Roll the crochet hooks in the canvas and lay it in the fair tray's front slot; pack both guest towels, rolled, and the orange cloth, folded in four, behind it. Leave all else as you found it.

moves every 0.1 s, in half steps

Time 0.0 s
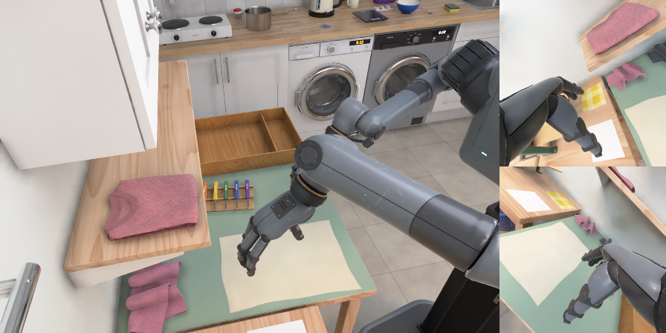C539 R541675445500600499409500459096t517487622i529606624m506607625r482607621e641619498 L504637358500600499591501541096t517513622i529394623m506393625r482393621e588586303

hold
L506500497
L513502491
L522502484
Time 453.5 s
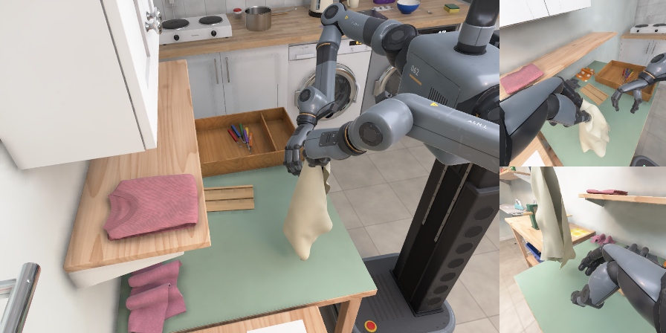C539 R536673457528582450419491441044t516516624i526577625m506577625r485577621e571601572 L535625410514591540594500467000t516458624i524447626m506453623r486457556e626585330

hold
hold
hold
hold
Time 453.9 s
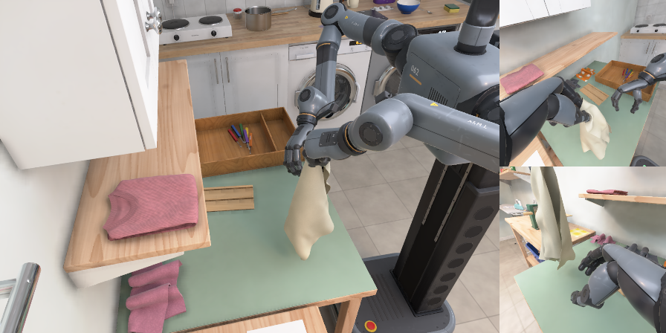C539 R536673457528582450419491441044t516516624i526577625m506577625r485577621e571601572 L535625410514591540594500467000t516458624i524447626m506453623r486457556e626585330

hold
hold
hold
hold
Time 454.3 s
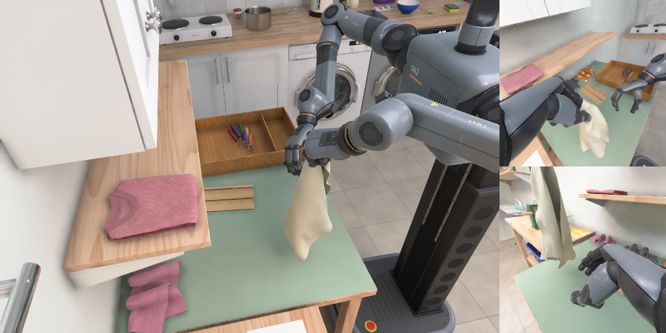C539 R536673457528582450419491441044t516516624i526577625m506577625r485577621e571601572 L535625410514591540594500467000t516458624i524447626m506453623r486457556e626585330

hold
hold
hold
hold
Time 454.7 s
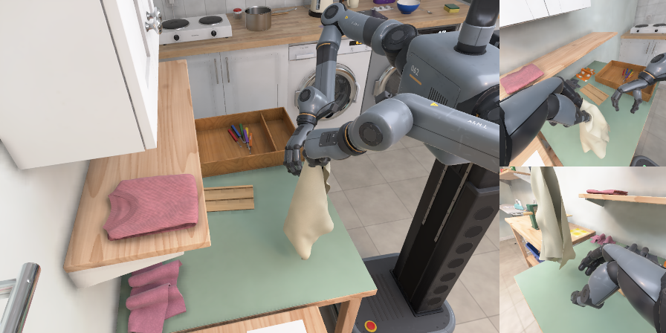C539 R536673457528582450419491441044t516516624i526577625m506577625r485577621e571601572 L535625410514591540594500467000t516458624i524447626m506453623r486457556e626585330

hold
hold
hold
hold
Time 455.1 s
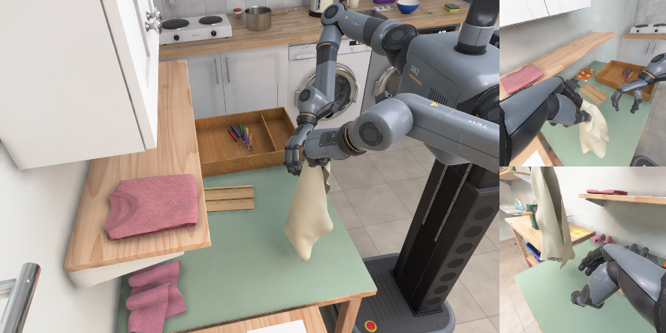C539 R536673457528582450419491441044t516516624i526577625m506577625r485577621e571601572 L535625410514591540594500467000t516458624i524447626m506453623r486457556e626585330

hold
hold
hold
hold
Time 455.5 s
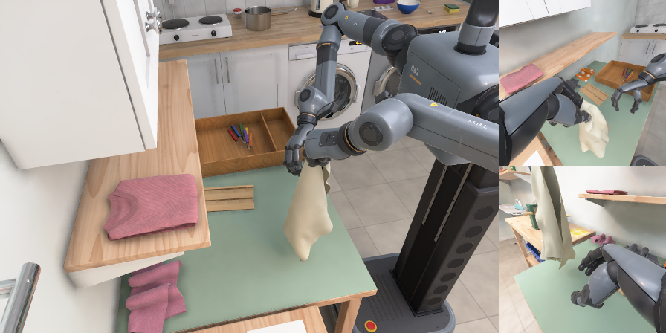C539 R536673457528582450419491441044t516516624i526577625m506577625r485577621e571601572 L535625410514591540594500467000t516458624i524447626m506453623r486457556e626585330

hold
hold
hold
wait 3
R498500500498502498500 L498500498500496500500
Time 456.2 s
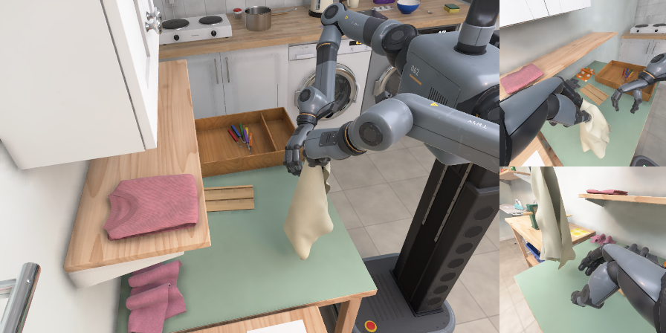C539 R536673457528582450419491441044t516516624i526577625m506577625r485577621e571601572 L535625410514591540594500467000t516458624i524447626m506453623r486457556e626585330

R496502498496506498500 L498500498500494500500
R494502497494508499500 L498500500500492500500
R492502497492508497500 L496498500500490500500
R489504495490510497500 L494498499500486500500
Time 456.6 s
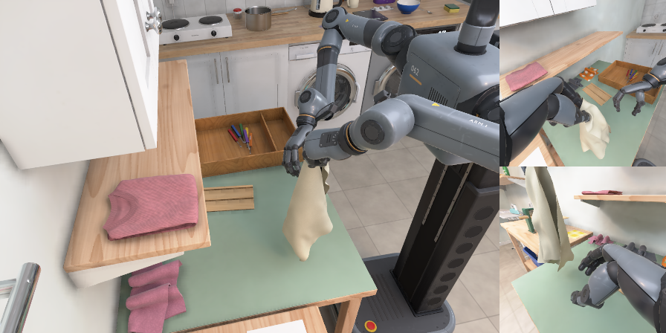C539 R535673456527579445416490446044t516516624i526577625m506577625r485577621e572605573 L534625410511591541596500472000t516458624i524447626m506453623r486457556e626584330

R487506493490512497500 L494500499498484500500e496514498
R489504495492510497500 L496502504498490498500e489542489
R494502497494508499500 L498502504500494498500e483564488
R494502497494506499500 L496500496500492500500e487572489
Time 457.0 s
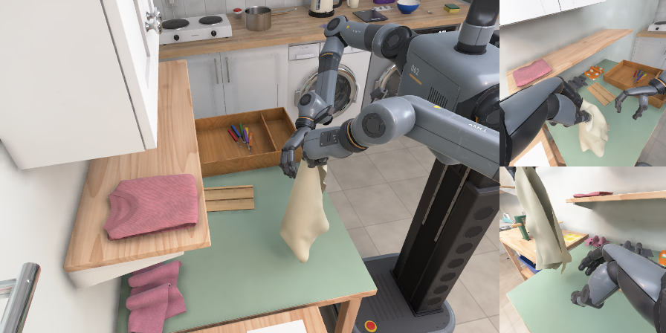C539 R533673455524575438413489452044t516516624i526577625m506577625r485577621e575613574 L533625410509591541598499480000t516458624i524447626m506453623r486457556e624592329

R494502497496506498500e506514503 L498500500498494502500e472614497
R496502496496506498500 L498498504e445668514
R494502497494506499500 L496498498500492500500e436694543
R494504497494506497500t500501500i500499500m500499500 L493498491500488500500e432690577
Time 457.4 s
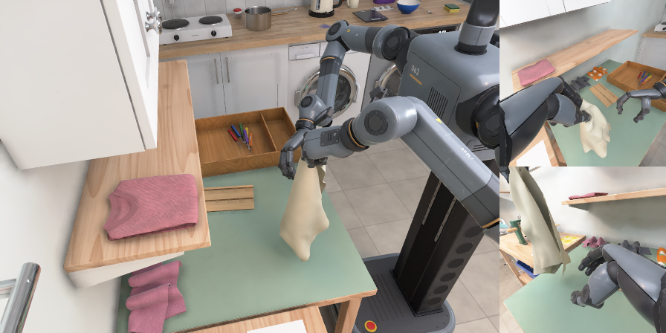C539 R531674454522572434410488457044t516516624i526577625m506577625r485577621e577617574 L533625410506591541599500485000t516458624i524447626m506453623r486457556e615625333

R494504499494506497500 L493500493500488502500e427672610
R492502499494508499500 L498502500500490500500e427640630
R492502497494508499500 L498500504500490498500e440592615
R494504497492508497500 L498500504498490498500e454554595
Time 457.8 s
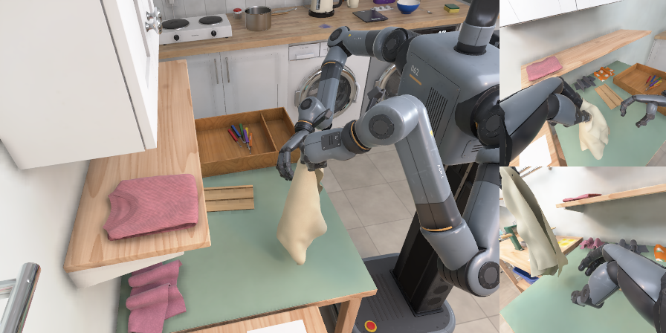C539 R529674453519568430408488463043t517517624i526576625m506576625r485577621e579622574 L531625409502590543600500495000t516458624i524447626m506453623r486457556e601655357

R491504493489512495500 L496500502498488500500e459540593
R485506492487516495500r500499500 L494498501498482500500e465532584
R483508492483518496500 L492498501498478498500e475516553
R481508492483518496500 L490498503498478500500e488502519
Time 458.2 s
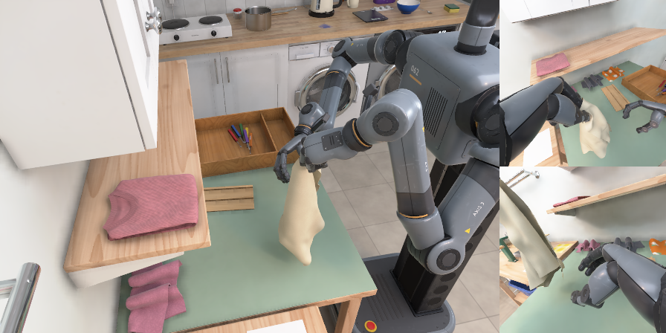C539 R526675451514560421404488474043t517517624i526576625m506576625r485577621e585634572 L530625408497590543600499508000t516458624i524447626m506454623r486457556e594662374

R481508490483518496500 L488500501498478500500e494496503
R483506488483518494500t500501500 L490500499498478500500e495494494
R485508490483518494500 L490500497498478500500e497494490
R483508490485518493500 L492500499500478500500e499492488
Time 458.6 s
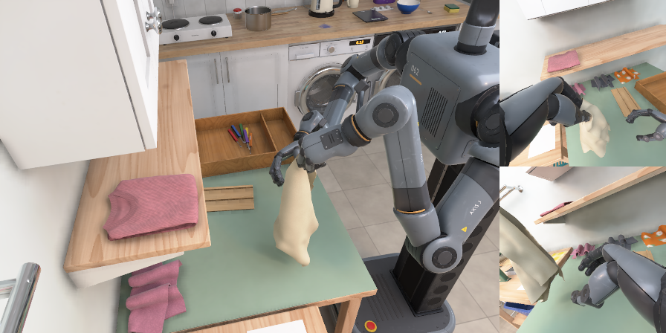C539 R522677449505549413401490489042t517517624i526576625m506576625r485576621e593647566 L527625408490591541597500525000t517458624i524447626m506454623r486457556e594661373

R483508490485518495500 L492500501500478500500e498490484
R483508490483518496500i500499500m500499500r500499500 L492498499500478500500e498488478
R483508490483520494500 L492498497500476500500e495484474
R485506490483520494500 L494500499500476500500e497480470
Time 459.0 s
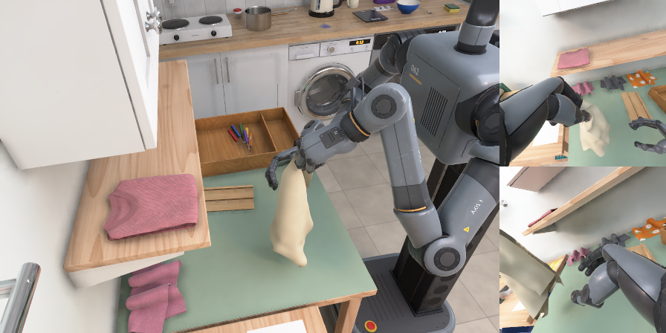C539 R517678446495538408400494503041t517518624i526576625m506576625r485576621e602659557 L525625408483591538591500542000t517458624i524447626m506454623r486457556e593658369

R485506490485518495500 L494500499500480500500e497478468
R487506491487514495500t500501500 L494498499500482500500e497476468
R489506493490512497500 L496500498500484500500e497478472
R491506495492510497500 L496500500500488500500e498482476
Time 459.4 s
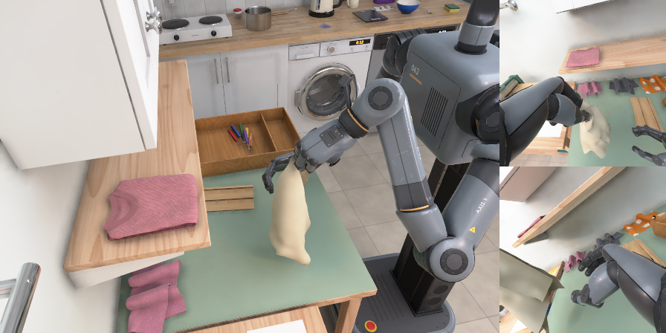C539 R514679444485530406401498515041t517518624i526576625m506575624r485576621e610667546 L524625407478591535584500554000t517458624i524447626m506454623r486457556e592654362

R493502495494508497500 L496500500500492500500
R496502496494506499500 L496498500500494500500e497488486
R498502498 L498500500500496500500e499490488
L500500500500498500500
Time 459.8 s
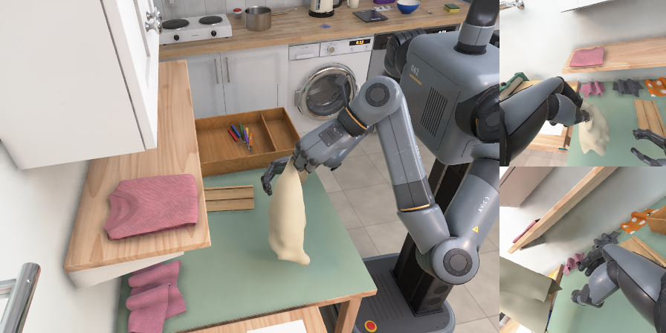C539 R513679444481526405402500519040t517518624i526576625m506575624r485576621e614670541 L523625407476591534581500559000t517458624i524447626m506454623r486457556e592651359

hold
hold
hold
hold
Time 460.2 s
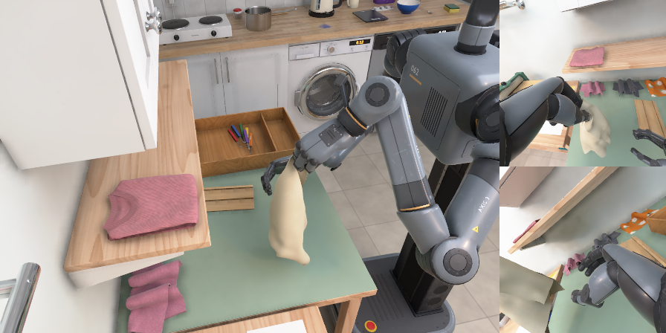C539 R513679444481526405402500519040t517518624i526576625m506575624r485576621e614670541 L523625408476591534581500559000t517458624i524447626m506454623r486457556e591651359

hold
hold
hold
hold
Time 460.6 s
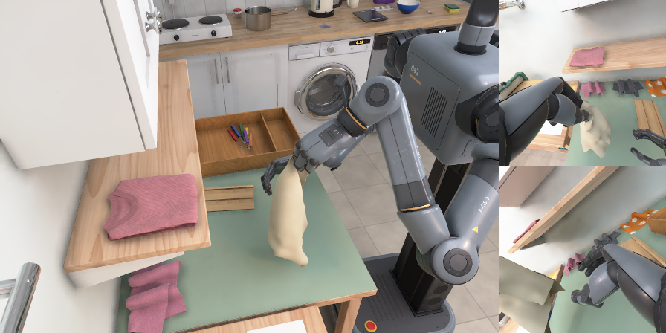C539 R513679444481526405402500519040t517518624i526576625m506575624r485576621e614670541 L523625407476591534581500559000t517458624i524447626m506454623r486457556e591651359

hold
hold
hold
hold
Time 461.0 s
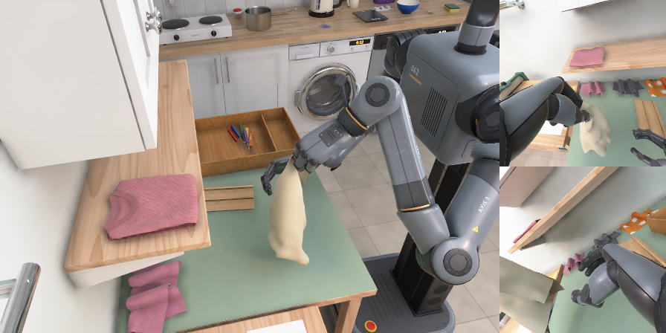C539 R513679444481526405402500519040t517518624i526576625m506575624r485576621e614670541 L523625407476591534581500559000t517458624i524447626m506454623r486457556e591651359

hold
hold
hold
R498500496
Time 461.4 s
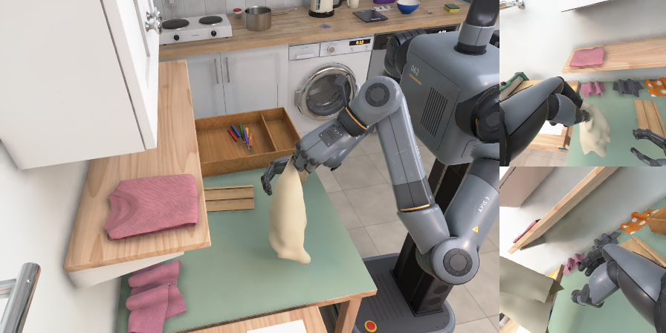C539 R513679444481526405402500519040t517518624i526576625m506575624r485576621e614670541 L523625408476591534581500559000t517458624i524447626m506454623r486457556e591651359

R495502492498502500500i500499500r500499500
R495504486496502500500m500499500
R494506483494502501500t500501500i500498500m500498500r500498500
R490506479494502501500t500504500i500497500m500499500r500499500
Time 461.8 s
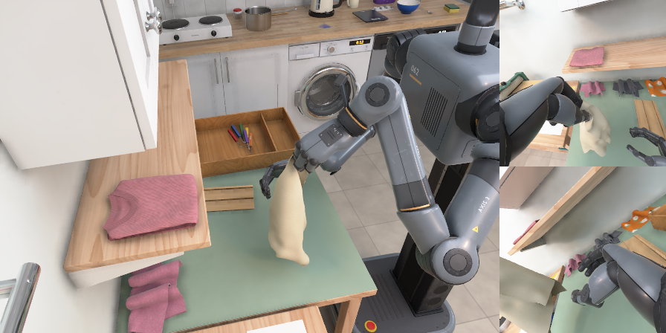C539 R511680441480523405402500521039t517519624i526574625m506575624r485575621e614672536 L523625408476591534581500559000t517458624i524447626m506454623r486457556e591651359

R488508477494502501500t500502500i500498500m500498500r500498500
R487510471492502503500t500504500i500498500r500499500
R487512467490502503500t501508499i500495499m500497500r500498500
R485512467490504501500t500501500i500499500m500499500
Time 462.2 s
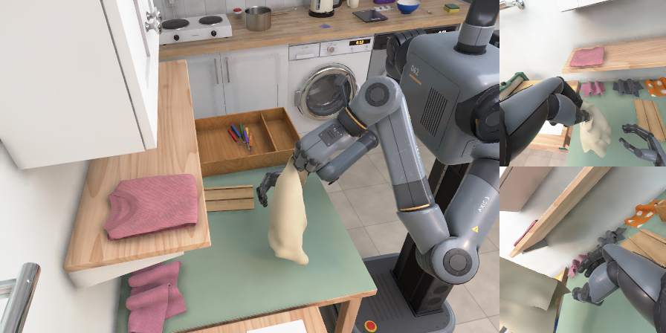C539 R508682434478516404403500522029t517525623i526570624m506572624r485572621e615675525 L523625408476591534581500559000t517458624i524447626m506454623r486457556e591651359

R484510465490504501500m500499500
R486510465490504503500r500499500
R486508465492502503500
R488508465496502500500
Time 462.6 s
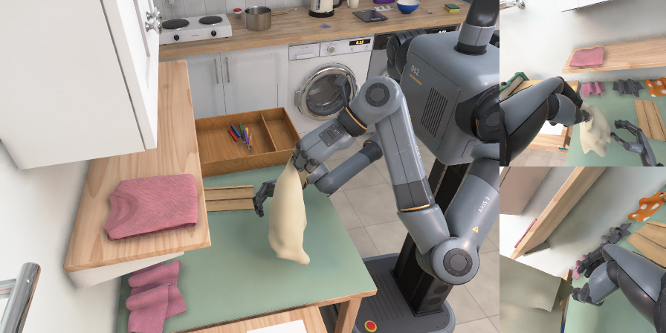C539 R505684427476510403403500524032t517523624i526571625m506571624r485571621e616676511 L523625407476591534581500559000t517458624i524447626m506454623r486457556e591651359

R488504465
R491504467500500500500
R493502471
R496502476
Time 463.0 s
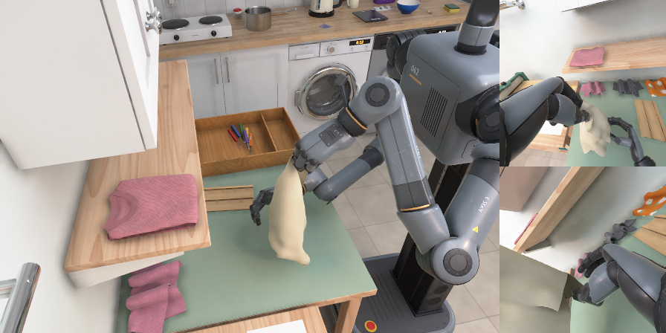C539 R502684419476509403403500524032t517522624i526571625m506571624r485571621e615676503 L523625407476591534581500559000t517458624i524447626m506454623r486457556e591651359

R496502482
R497502486
R497498490
R500500496
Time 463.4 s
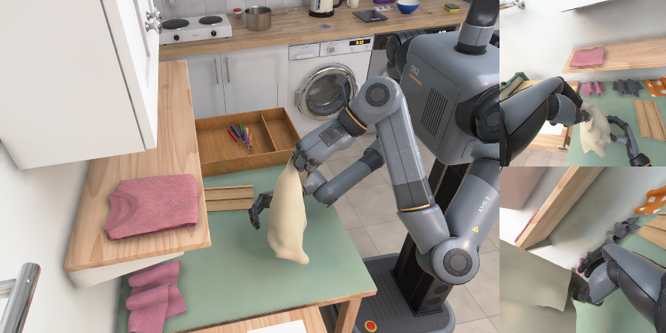C539 R502685416476509403403500525032t517522624i526571625m506571624r485571621e614675499 L523625407476591534581500559000t517458624i524447626m506454623r486457556e591651359

hold
R500500500
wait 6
Rt500502500i500499500r500498500
Rt500508499i500496499m500498500
Rt500501500i500499500m500499500
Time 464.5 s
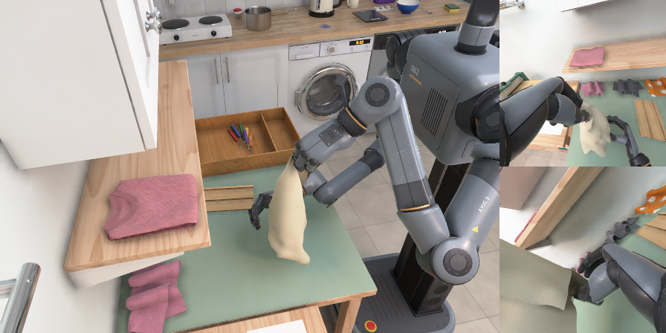C539 R502685416476509403403500525026t517527623i526569624m506570624r485570621e614675499 L523625407476591534581500559000t517458624i524447626m506454623r486457556e591651359

Rt501507498i500496499m500497499
Rt500499500i500500501m500499500r500499500
Rt500501500i500499500r500497500
Rt500506499i500497499m500498500
Rt500498501i500499500m500500501
